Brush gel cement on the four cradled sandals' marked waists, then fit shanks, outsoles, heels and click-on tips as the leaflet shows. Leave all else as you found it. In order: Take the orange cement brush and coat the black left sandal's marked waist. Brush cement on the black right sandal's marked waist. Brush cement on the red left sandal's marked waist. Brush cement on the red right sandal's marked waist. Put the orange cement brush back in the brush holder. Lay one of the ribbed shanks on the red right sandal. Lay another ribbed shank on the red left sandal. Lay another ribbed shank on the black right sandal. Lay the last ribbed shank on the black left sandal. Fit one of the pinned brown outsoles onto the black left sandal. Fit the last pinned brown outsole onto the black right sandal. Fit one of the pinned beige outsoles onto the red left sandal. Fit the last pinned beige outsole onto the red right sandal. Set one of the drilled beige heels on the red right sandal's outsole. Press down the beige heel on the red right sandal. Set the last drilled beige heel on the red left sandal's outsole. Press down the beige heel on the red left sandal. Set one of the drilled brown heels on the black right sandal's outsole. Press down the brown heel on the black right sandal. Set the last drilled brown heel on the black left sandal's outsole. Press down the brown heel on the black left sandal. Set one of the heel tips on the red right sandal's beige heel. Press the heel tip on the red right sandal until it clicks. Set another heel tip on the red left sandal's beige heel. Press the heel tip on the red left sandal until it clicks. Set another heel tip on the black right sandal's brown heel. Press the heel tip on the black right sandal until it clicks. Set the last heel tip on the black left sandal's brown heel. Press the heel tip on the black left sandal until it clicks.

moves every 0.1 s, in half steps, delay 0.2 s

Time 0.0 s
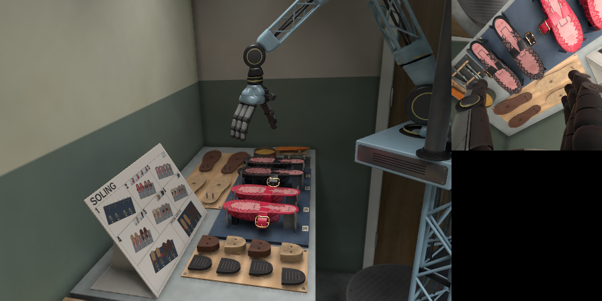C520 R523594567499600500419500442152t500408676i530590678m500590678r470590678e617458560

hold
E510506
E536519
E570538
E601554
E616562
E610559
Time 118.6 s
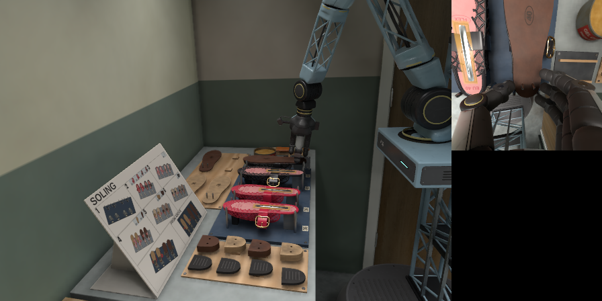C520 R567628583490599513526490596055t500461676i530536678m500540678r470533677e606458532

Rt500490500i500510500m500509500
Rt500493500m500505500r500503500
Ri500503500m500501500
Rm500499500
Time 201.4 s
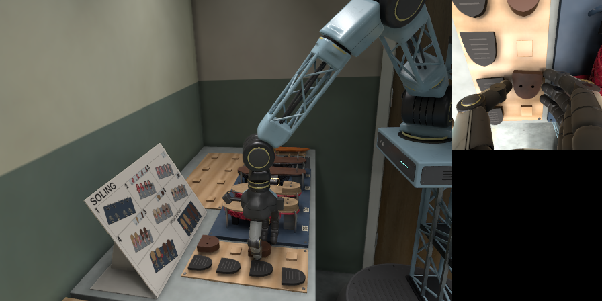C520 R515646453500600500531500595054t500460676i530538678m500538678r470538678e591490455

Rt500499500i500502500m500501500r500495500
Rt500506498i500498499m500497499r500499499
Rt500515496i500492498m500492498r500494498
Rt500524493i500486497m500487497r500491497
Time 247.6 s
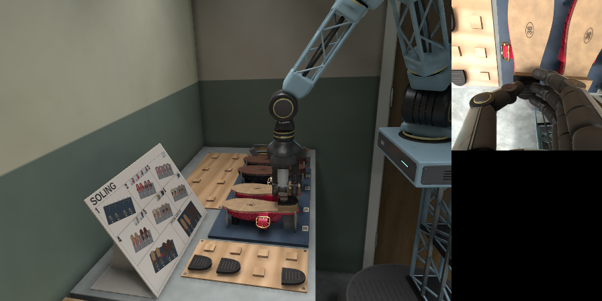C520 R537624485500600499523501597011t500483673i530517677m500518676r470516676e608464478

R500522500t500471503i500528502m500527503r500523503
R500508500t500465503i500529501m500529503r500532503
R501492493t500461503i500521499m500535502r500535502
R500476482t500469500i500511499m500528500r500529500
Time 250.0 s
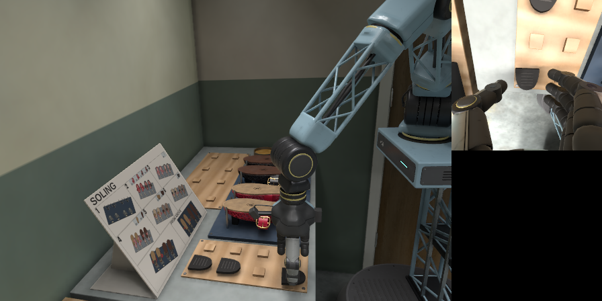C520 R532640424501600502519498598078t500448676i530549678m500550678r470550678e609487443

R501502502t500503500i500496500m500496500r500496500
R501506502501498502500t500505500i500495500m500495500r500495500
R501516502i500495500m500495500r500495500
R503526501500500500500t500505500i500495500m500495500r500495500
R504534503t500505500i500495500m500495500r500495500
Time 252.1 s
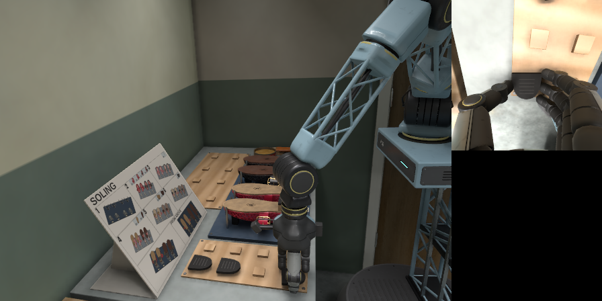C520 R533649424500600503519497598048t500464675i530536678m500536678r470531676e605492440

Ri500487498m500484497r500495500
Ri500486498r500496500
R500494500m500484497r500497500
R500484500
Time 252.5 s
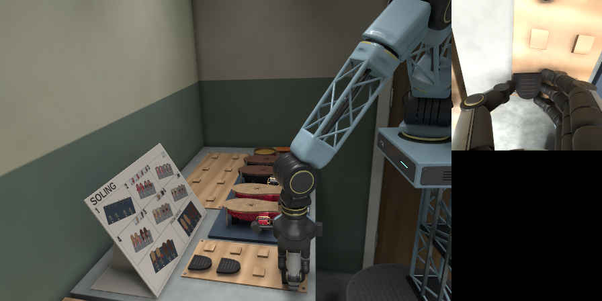C520 R533649424500600502519498598045t500466675i530535678m500535678r470525676e605492441

R500468504
R504450512
R509436529
R514430552
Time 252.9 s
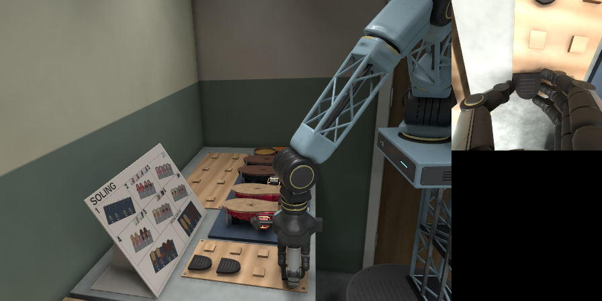C520 R533644425500600502519498598045t500466675i530534678m500534678r470524676e607488443

R517430575
R521436591500502500500
R525440598
R524444600502502499500
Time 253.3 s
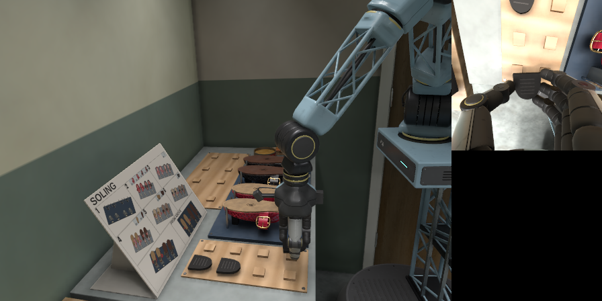C520 R536630439500600502519498598045t500466675i530534678m500534678r470524676e613476453

R525450602501502497500
R527458606
R527470610502502499500
R528482612502502499500
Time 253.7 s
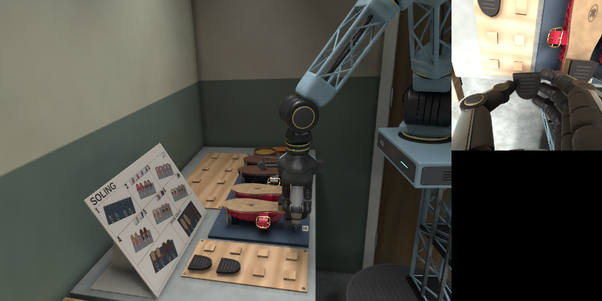C520 R541620459500600501520499598045t500466675i530534678m500534678r470524676e618465467

R528494612502504499500
R527498615
R528498616502504499500
R529500614
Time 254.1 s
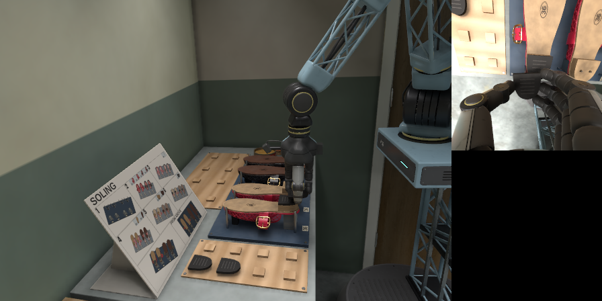C520 R547618482500600502522498598045t500466675i530534678m500534678r470524676e620459480

R527504610502504499500e495488537
R525508602e490494532
R521514582
R514520556502500499500
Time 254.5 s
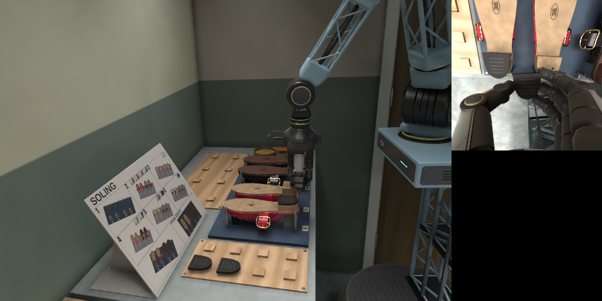C520 R552618504500600502524498597045t500466675i530534678m500534678r470524676e619456489

R508520532
R502514512
R500506504
R500502500
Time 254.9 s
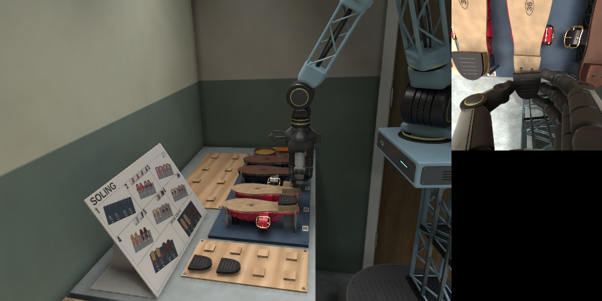C520 R554622512501600502524497597045t500466675i530534678m500534678r470524676e615457491

hold
hold
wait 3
R496500500
R488502499500504500500
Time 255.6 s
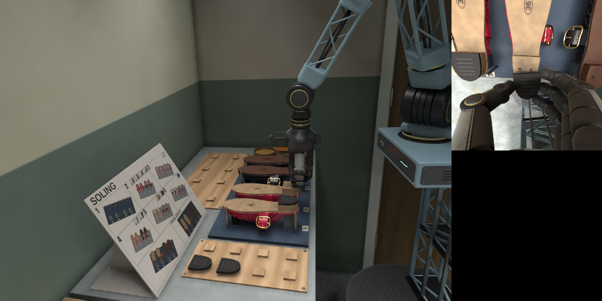C520 R554622512501600503524497597045t500466675i530534678m500534678r470524676e615457491

R480506501502506499500
R474508502502508499500
R472510503501508502500
R479512502501508502500
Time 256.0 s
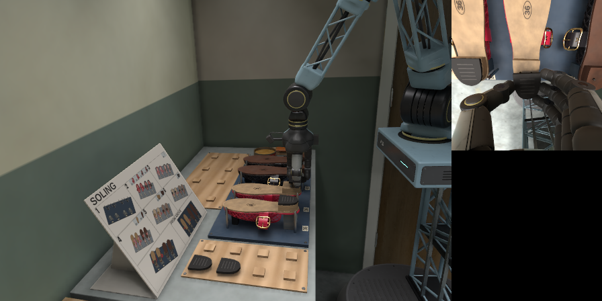C520 R551623512501600503527496596045t500466675i530534678m500534678r470524676e612459489

R485512501
R491512500
R498512501
R501510502
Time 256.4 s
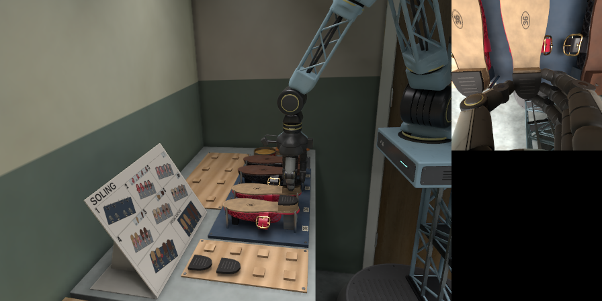C520 R547626512501600504531496595047t500465675i530535678m500535678r470524676e608461487

R500508500
hold
hold
R502504499
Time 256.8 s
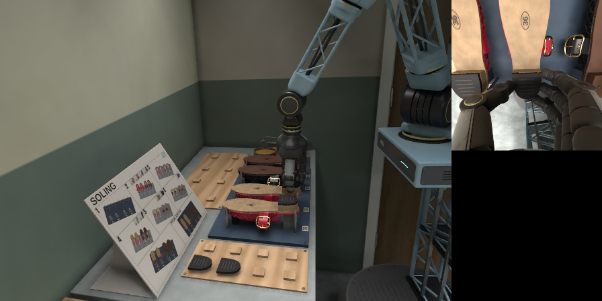C520 R547627512501600504531496595048t500464675i530535678m500535678r470524676e607462487

hold
Rt500518496i500486496
Rt500509498i500493498m500492498
Rt500500499i500499500m500499500
Rt500499500i500501500m500501500r500501500
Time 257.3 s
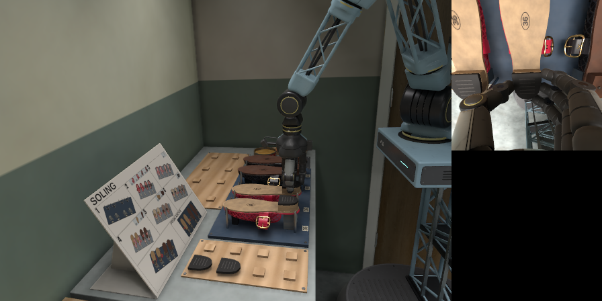C520 R547627512500600504531496595049t500464675i530536678m500536678r470524676e607462487

hold
Rt500499500i500501500m500501500r500502500
Rr500502500
Rt500495500i500504500m500504500r500506500
Rt500493500i500506499m500506499r500512501
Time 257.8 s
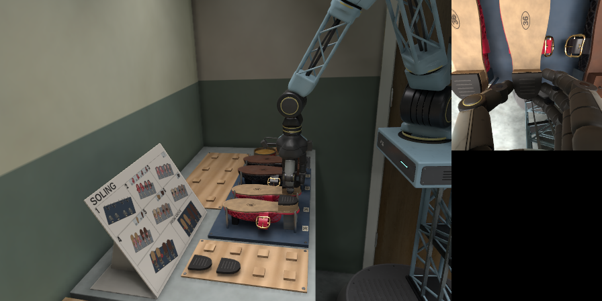C520 R547627512501600504531496595053t500462675i530538679m500538679r470525676e607462487

Rt500495501i500504500m500505500r500513502
Ri500501500m500501500r500510502
Rt500500501r500506501
Rt500501500
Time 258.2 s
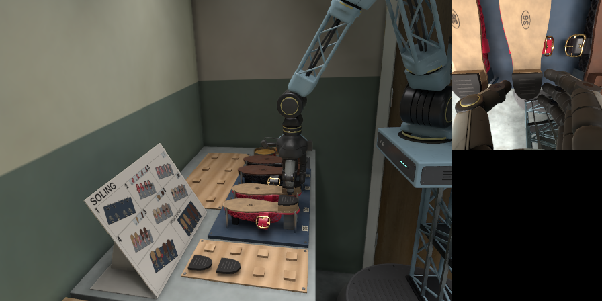C520 R547627512501600504531496595063t500456676i530542678m500543678r470538678e607462487

hold
Rr500501500
R500498500
R500496500
R500490500
R500482500
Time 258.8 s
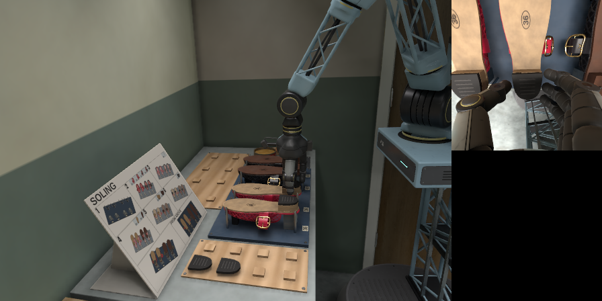C520 R547627512501600504531496595061t500457676i530541678m500541678r470540678e607462487

R500474500
R500472500
R500478500
R500488500
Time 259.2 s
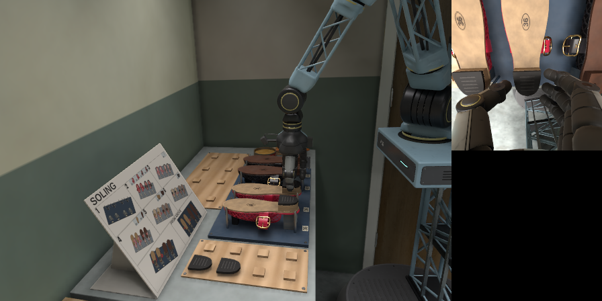C520 R547622512501600504531496595061t500457676i530541678m500541678r470541678e611460488

hold
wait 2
Rt500504500i500496500m500496500r500497500
Rt500507500i500493500m500493500r500493500
R498500501t500510500i500490500m500490500r500490500
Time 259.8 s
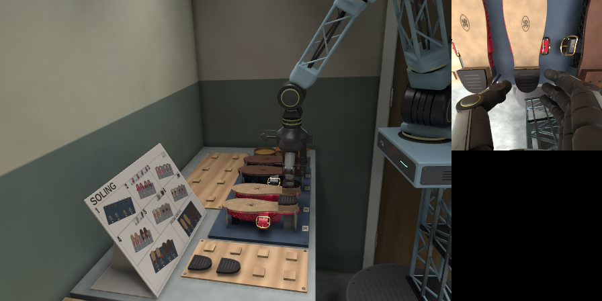C520 R547621512501600504531496595060t500457676i530541678m500541678r470540678e612459488

R496498502498498501500t500512500i500488500m500488500r500488500
R495498503t500512500i500488500m500488500r500488500
R496500505497496499500t500513500i500488500m500488500r500488500
R495500503497496499500t500505498i500497499m500497499r500498499
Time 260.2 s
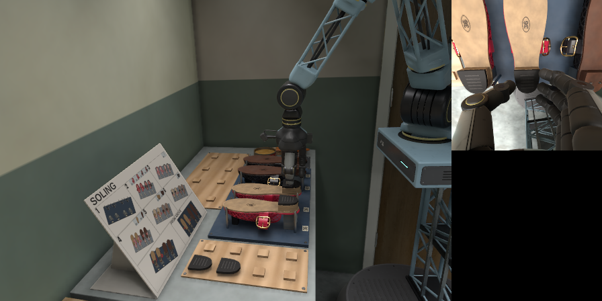C520 R547621513500600503530497595036t500469676i530528678m500528678r470528678e612459489

R495500503498496501500t500518494i500490497m500490497r500491498
R495500503498496501500t500502500i500497500m500497500r500498500
R495500503498494501500t500505499i500497500m500497500r500497500
R493500504496494502500t500515495i500491498m500491498r500492498
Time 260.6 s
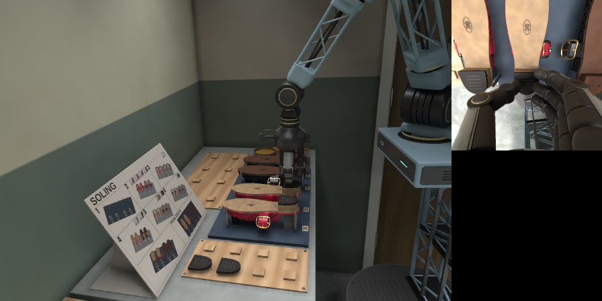C520 R546621513500600502527498596014t500482673i530519677m500519677r470519677e611459490

R495502503496496502500t500499501i500500501m500500501r500500501
R496508502t500507498i500495499m500495499r500496499
R496514500t500490504i500505502m500505502r500504502
R498522501
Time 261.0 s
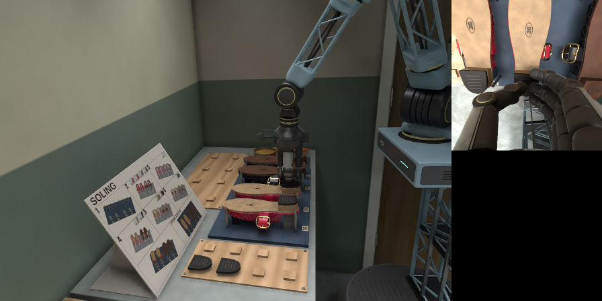C520 R545622513499600500525500597007t500486673i530516677m500516677r470517677e610459492

R501526502500498500500i500504501m500504501r500503501
R502532499t500494502m500504501
R502536499t500494503m500505502r500504502
R502536499500500500500t500492504m500506503r500505503
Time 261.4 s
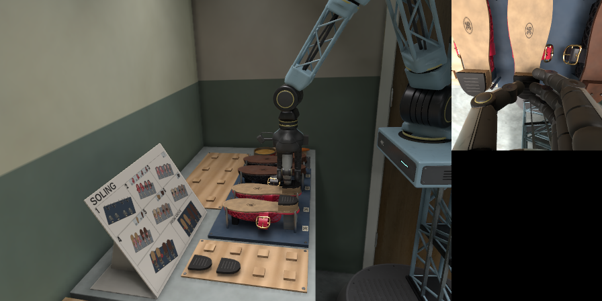C520 R544623514500600500524500597009t500483673i530519678m500516676r470516676e607460492

hold
Rt500490505m500507504r500506504
Rm500508504r500507504
Rt500489505m500509504
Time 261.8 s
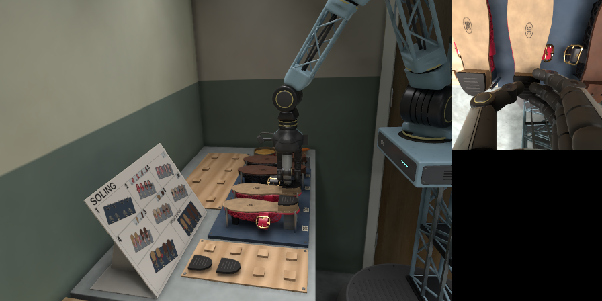C520 R544623514500600499524501597010t500483674i530519678m500516676r470516676e607460493

Rt500483505i500504500m500514504r500513504
R501534497t500477505i500508500m500520504r500518504
R501524497t500471505i500511500m500526504r500524504
R501512497t500464504i500512500m500532504r500531504
R500496496t500459503i500512500m500536503r500535503
R494480489t500470499i500512500m500532499r500532500
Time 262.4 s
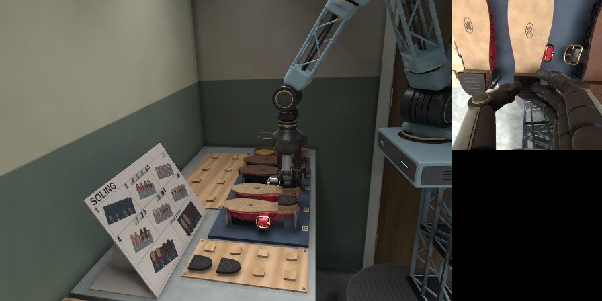C520 R544623513500600499524501597039t500468676i530529678m500530678r470529678e608460492

R480464472t500494499i500511500m500508499r500510499
R465468448t500503499i500511500m500497499r500499499
R449484425502500499500i500510500m500493500
R439492412r500495500
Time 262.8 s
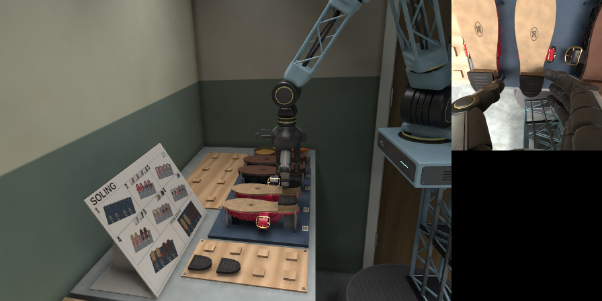C520 R541618508499600500524501597086t500445676i530543678m500554678r470554679e611459490

R437498407
R433500404m500499500
R433500404500500500500
R433502404
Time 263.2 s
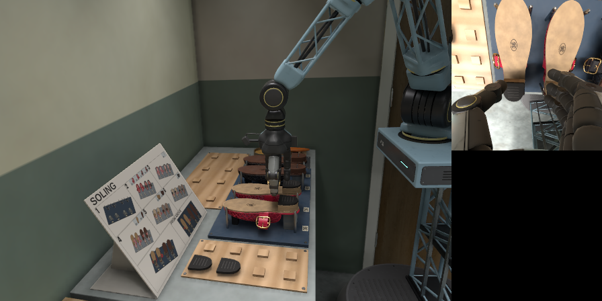C520 R528617490500600501524499597079t500448676i530549678m500550678r470550679e607465479

R434506406501500502500
R435512408501502502500
R438520409503502501500e469556437
R438532410e463562440
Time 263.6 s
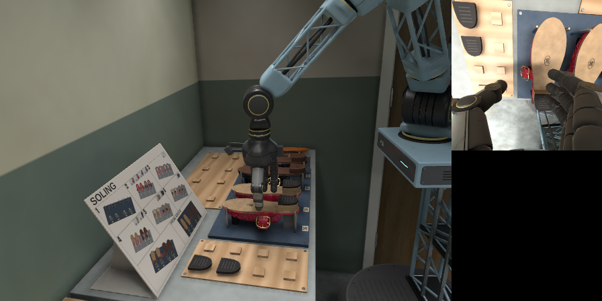C520 R515618471501600502525498597079t500448676i530549678m500550678r470550679e601473468

R439544412e459566445
R441552416e457568453
R443556419e456570456
R445558423e456572460
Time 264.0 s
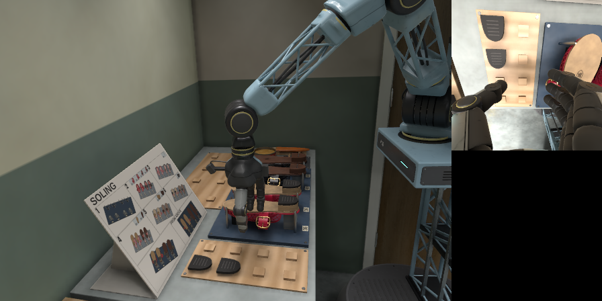C520 R503626453501600503525496597079t500448676i530549678m500550678r470550679e594486456

R453554434e461566466
R465548451e472554477
R479532468e482534487
R488518486e490518494
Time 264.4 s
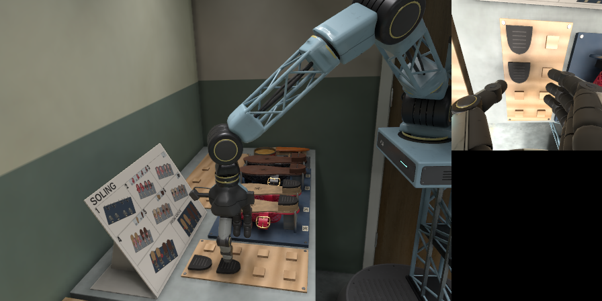C520 R493637439501600503525496597079t500448676i530549678m500550678r470550679e586500449

R495506496
hold
hold
hold
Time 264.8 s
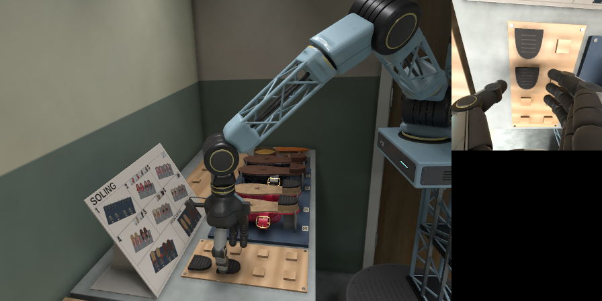C520 R492639437501600503525497597079t500448676i530549678m500550678r470550679e585503448

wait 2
R499502503500498500500t500503500i500497500m500497500r500497500
R499506503t500505500i500495500m500495500r500495500
R501516502m500495500
R501526502t500505500i500495500m500495500r500495500
R502534504t500505500i500495500m500495500r500495500
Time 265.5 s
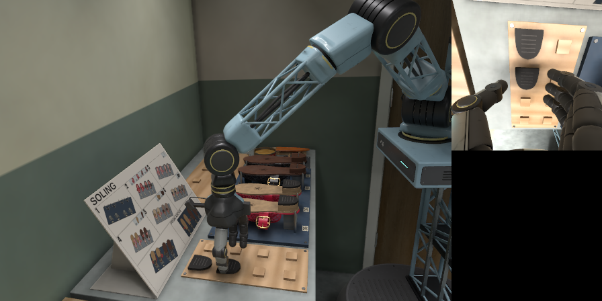C520 R492640438500600503524497597073t500451676i530547678m500547678r470547679e584503448

R499536503t500505500m500495500
R501530502t500505499m500497499r500497499
R502524499t500501500m500499500
Rt500501500m500499500
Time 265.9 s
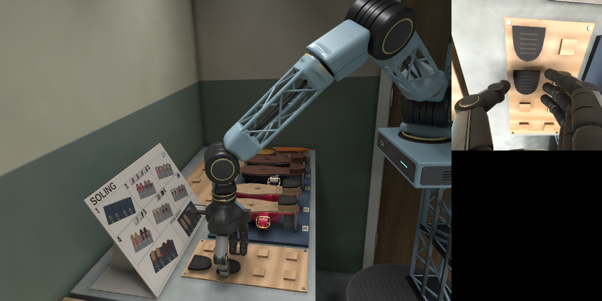C520 R492647438501600503524497597063t500456676i530542678m500542678r470542679e582507447

R500504500
hold
hold
hold
Rt500503500i500496500m500497500r500497500
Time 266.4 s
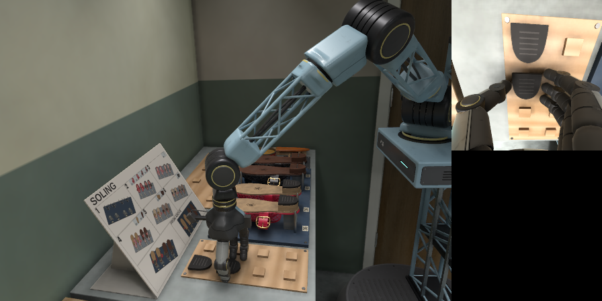C520 R492649438500600503524497597060t500457676i530541678m500540678r470540678e581508447

Rt500507500i500493500m500493500r500493500
Rt500510500i500490500m500490500r500490500
Rt500502500i500499500m500499500r500500501
Rt500507498i500499499m500499499r500500499
Rt500515496i500496498m500496498r500498499
Rt500520495i500492498m500492498r500493498
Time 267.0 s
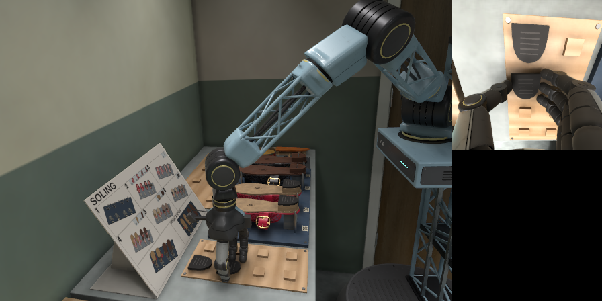C520 R492649438500600502524498597052t500460676i530536679m500535678r470534678e581508447

Rt500519495
Rt500521494i500491498m500490498r500493499
Rt500521494i500491498
hold
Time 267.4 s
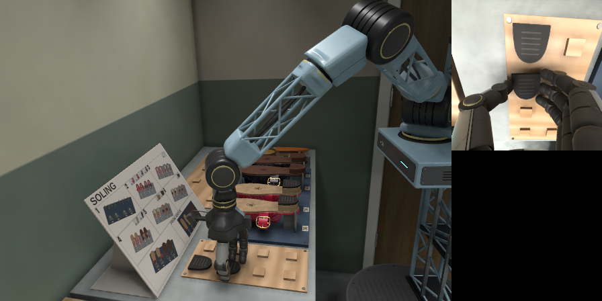C520 R492649437500600502524498597049t500462676i530534677m500534677r470529676e581508447

Ri500492499
R502492508
R502484508
R504468512
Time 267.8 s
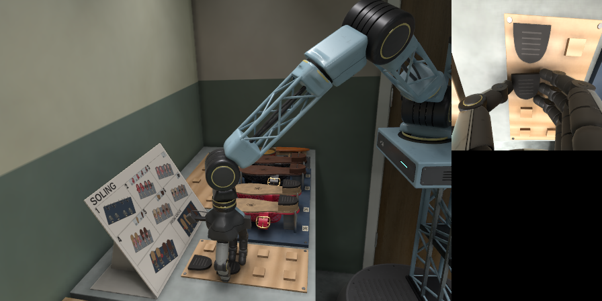C520 R492649437500600502524498597047t500462676i530532677m500533677r470526676e581508447

R507448510i500489498m500487498r500498500
R516434521t500517496i500487497m500486497
R529426541m500485497
R540428562
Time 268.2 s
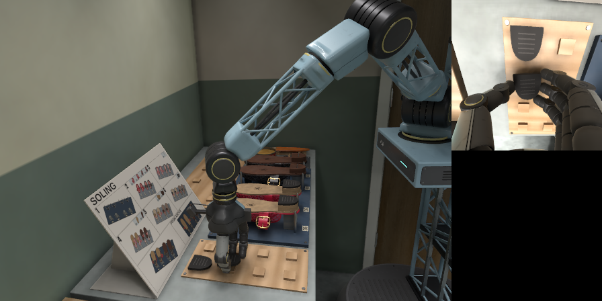C520 R493642439500600502524498597046t500466675i530534678m500535678r470525676e585501449

R550434576501502497500
R555440582
R558446587
R558452591
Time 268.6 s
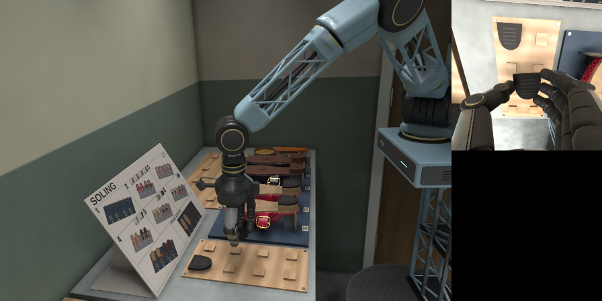C520 R501628452500600502525498597045t500466675i530534678m500535678r470525676e593486457

R562462594
R563474596
R563484596
R563492598e528462544
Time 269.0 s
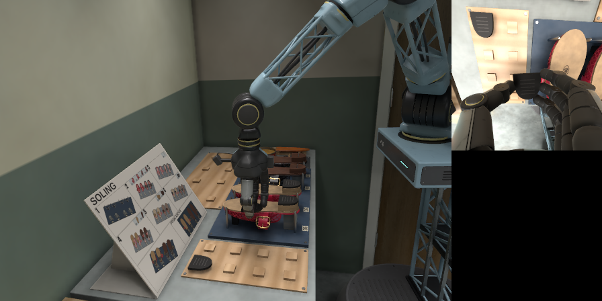C520 R513619470500600502525498597045t500466675i530534678m500535678r470525676e601473468

R565496597e525464543
R566498598e523466547
R566498598e520468550
R566500598e520472550
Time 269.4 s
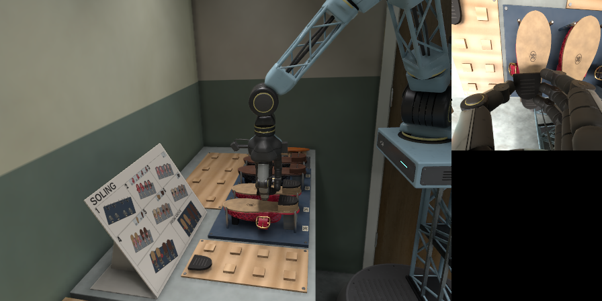C520 R526618489501600502525497597045t500466675i530534678m500535678r470525676e607465478

R565500597
R565500597
R566500598
R564500599
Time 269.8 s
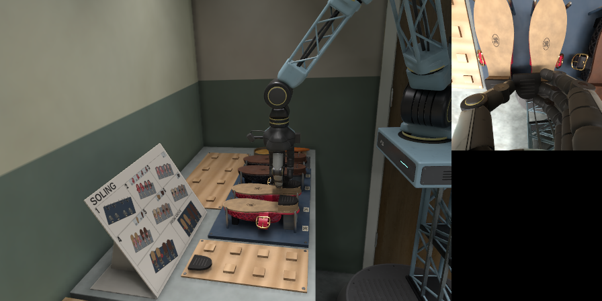C520 R539618509501600503525497597045t500466675i530534678m500535678r470525676e611459489

R564500598
R564500598
R565500597
R563504593
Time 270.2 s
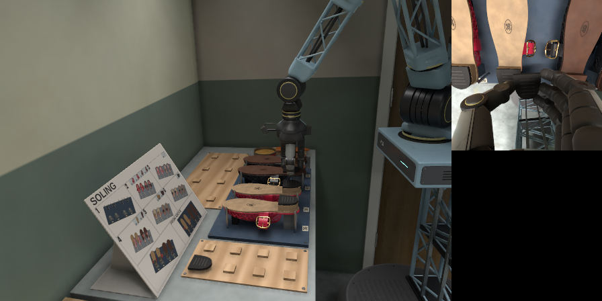C520 R552618528501600503525497597045t500466675i530534678m500535678r470525676e615455500

R558508587
R547514570
R533520548
R519520526
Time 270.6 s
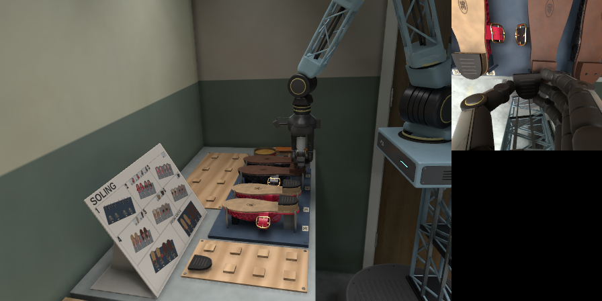C520 R564619547501600503525497597045t500466675i530534678m500535678r470525676e616453510

R506514511
R501506502499500498500
R500502500
R500500500500500500500
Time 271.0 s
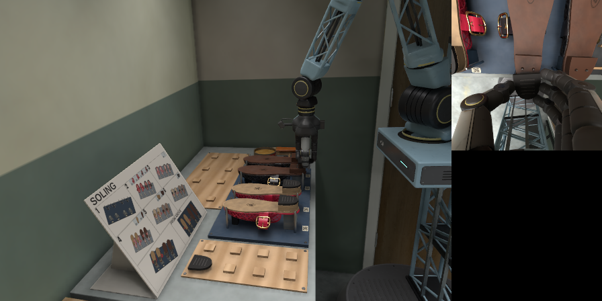C520 R568622552501600503525497597045t500466675i530534678m500535678r470525676e613454512

hold
hold
hold
R498500501
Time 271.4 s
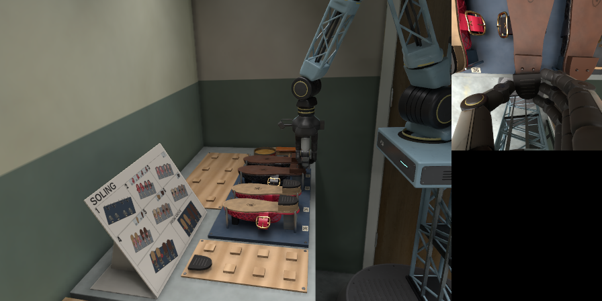C520 R568622552501600503525497597045t500466675i530534678m500535678r470525676e613454512

R496500502500502500500
R488502504502504499500
R480504506502506499500
R473506505501508497500
R472508506501508497500
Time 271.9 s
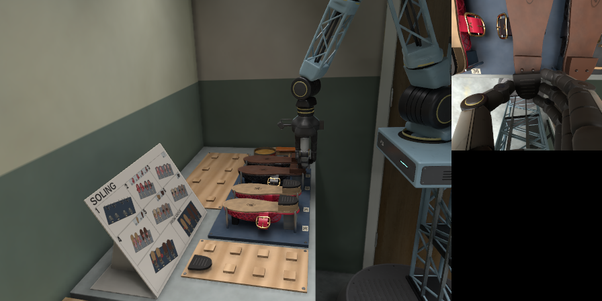C520 R566623552502600503527496596045t500466675i530534678m500535678r470525676e611455511

R476510506502508499500
R481512503502506499500
R490512503
R495512503
